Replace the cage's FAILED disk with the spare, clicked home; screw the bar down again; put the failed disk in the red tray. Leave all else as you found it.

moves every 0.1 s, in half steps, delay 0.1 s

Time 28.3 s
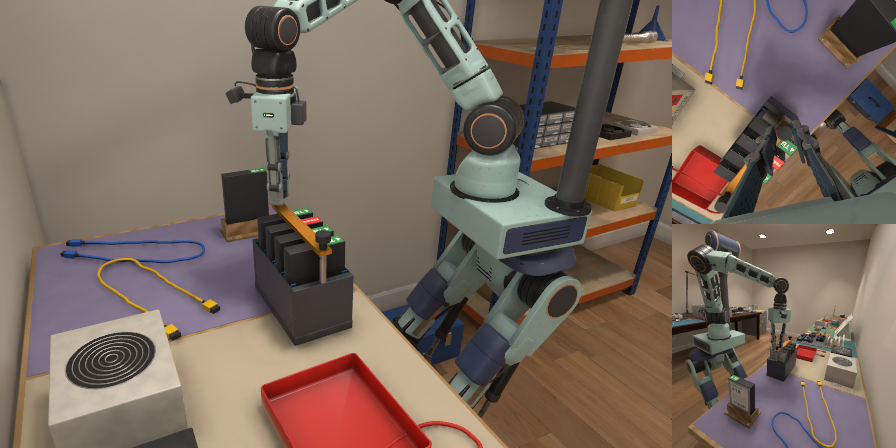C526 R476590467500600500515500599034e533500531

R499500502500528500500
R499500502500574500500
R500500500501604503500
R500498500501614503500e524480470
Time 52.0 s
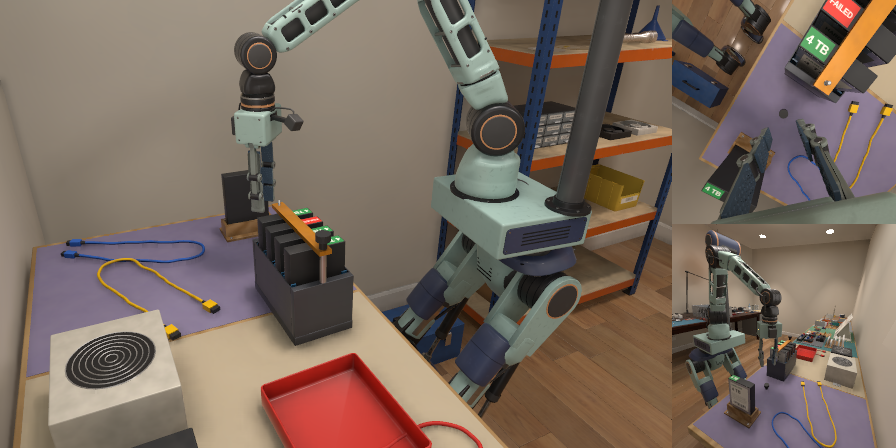C526 R466599486500600500469500405045e539493514

R528414442500564500500
R537434424500564500500
R544456412500564500500
R548474402500564500500
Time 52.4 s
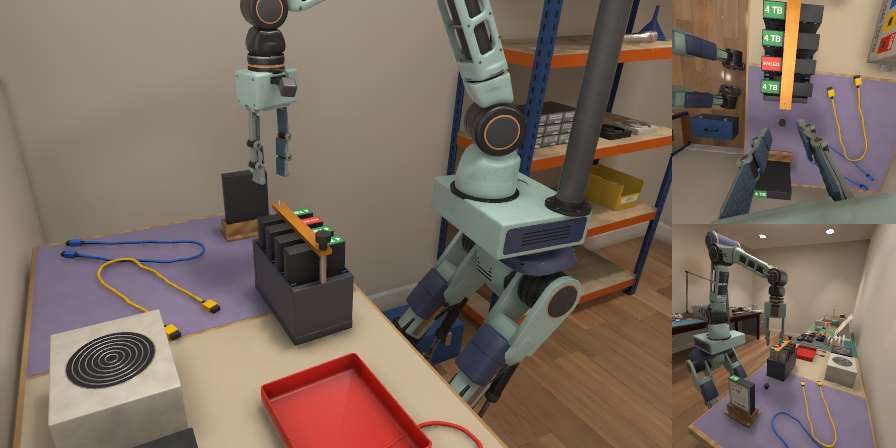C526 R473582473499600500428499431045e549488508

R551488397500566500500
R551498397500566500500
R550502399500564500500
R551504397499566502500
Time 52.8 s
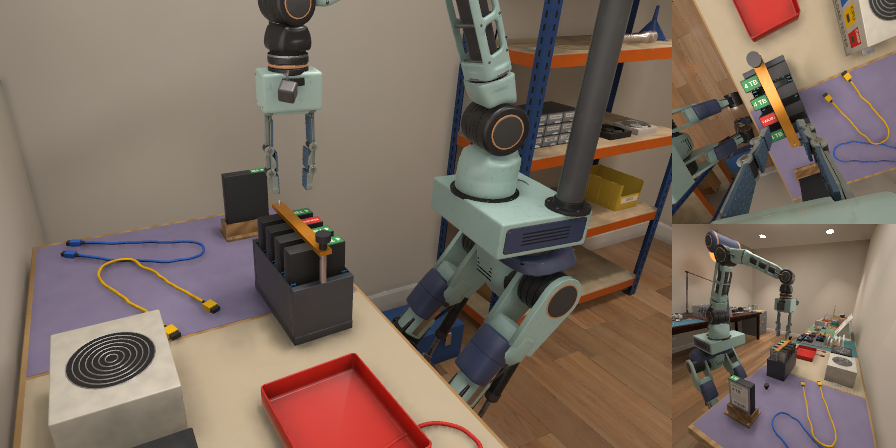C526 R485579451500600501404500473045e554487501

R550508399499564502500
R546520409497558501500
R536536428497544501500
R522542455498528499500
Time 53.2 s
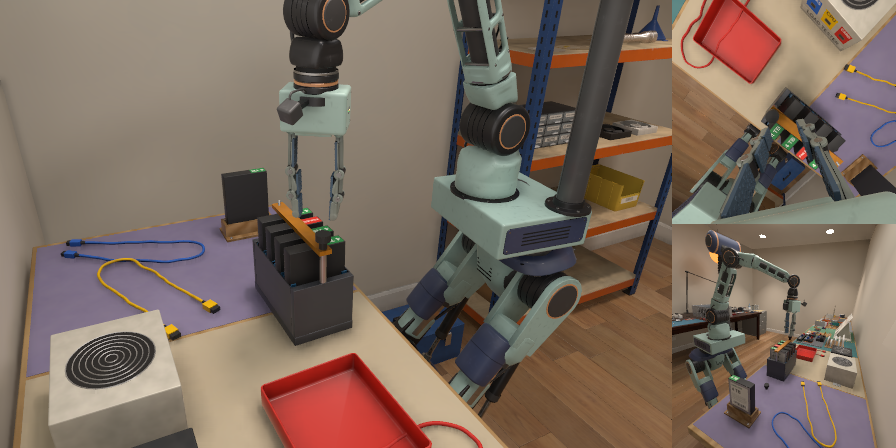C526 R496583430500600501402500518045e554489492

R507538481498512499500
R499528497
R502512501
R500502500
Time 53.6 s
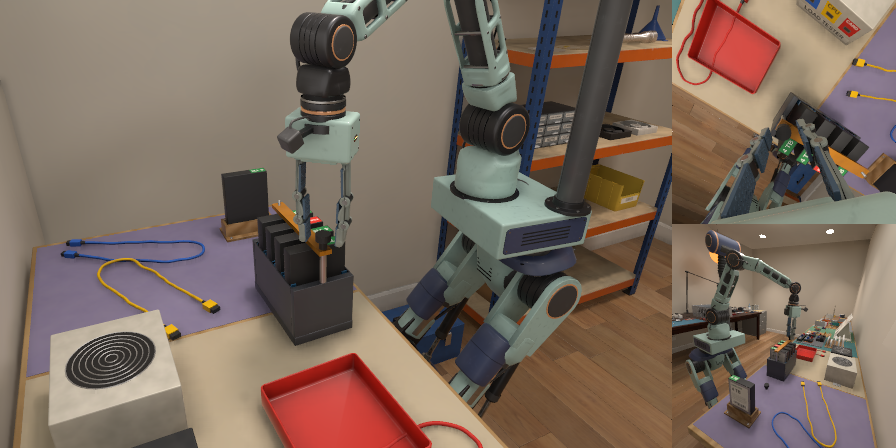C526 R498590426500600500404500527045e552490488

hold
hold
hold
R502502501
R502504501500500500460
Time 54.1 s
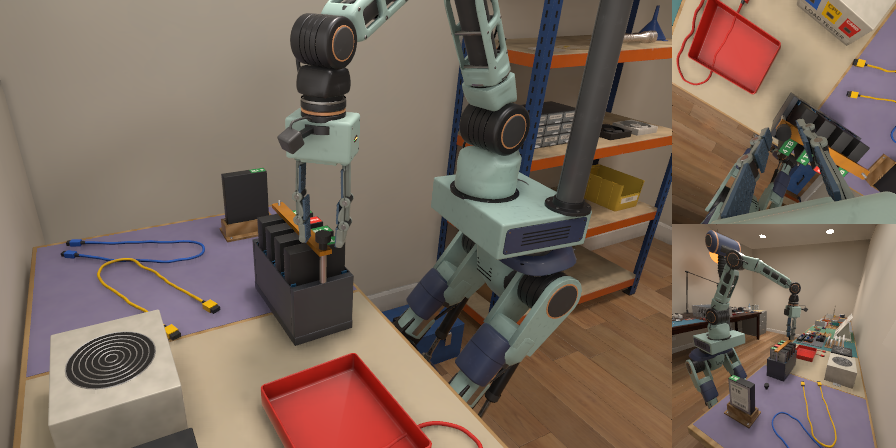C526 R498590426500600500404500527045e552490489

R500502500500502500460
R500500500500500500460
R500500500500500500467
hold
